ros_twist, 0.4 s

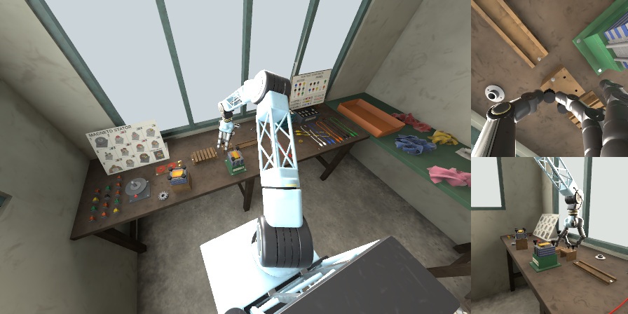R 846 -149 100, 0 -1 -100, -67 74 -1, 19, tips 0 -22 175, 30 100 174, 0 20 177, -30 105 172. Camera 11 171 925, 59 -27 -76, -42 -91 0

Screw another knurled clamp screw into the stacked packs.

twist: {linear: {x: -0.005, y: 0.001, z: 0.111}, angular: {x: 0.00, y: 0.00, z: 0.00}}
gripper: {position: 0.004}
thumb: {thumb_x: 0.000, thumb_y: 0.000, thumb_z: 0.000}
index: {index_x: 0.000, index_y: -0.011, index_z: 0.006}
middle: {middle_x: 0.000, middle_y: 0.000, middle_z: 0.000}
ring: {ring_x: 0.000, ring_y: 0.000, ring_z: 0.000}
